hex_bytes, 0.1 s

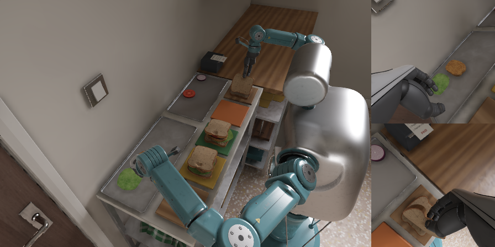R 288 753 1087, -31 72 -62, 32 69 65, 2, tips 15 40 123, 21 56 124, 5 57 124. L -162 721 458, 10 99 3, 79 -6 -62, 30, tips 15 -24 125, 21 -69 125, 4 -70 126. Base. Camera 864, -3 71 70, 100 4 0

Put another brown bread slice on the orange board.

8007A17D2800800800FFF8008008008008008008008008007CC7FE7FD8137DC86EAF8800800800800800800800800800800800800
